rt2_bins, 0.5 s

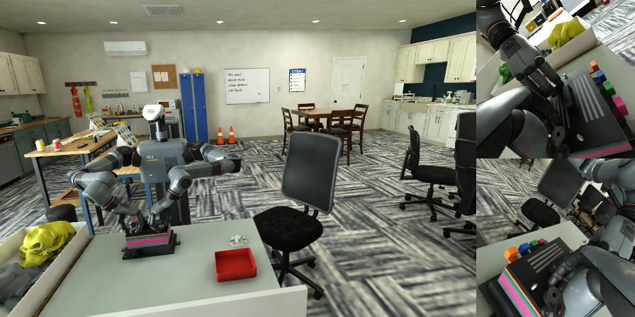R 588 -86 923, 0 -1 -100, -30 96 -1, 28, tips 17 23 123, 25 67 124, 6 69 125, -14 62 121. L 593 36 922, 1 0 -100, -28 96 0, 26, tips 17 -25 124, 26 -70 125, 6 -67 125, -14 -63 121. Base. Camera 1587 236 1491, -95 14 -28, 15 99 -4

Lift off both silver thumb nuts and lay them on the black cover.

0 128 128 128 128 128 128 151 128 128 128 128 133 128 128 129 128 128 133 128 128 128 128 128 128 128 155 128 129 128 128 128 127 128 126 128 128 124 128 128 128 128
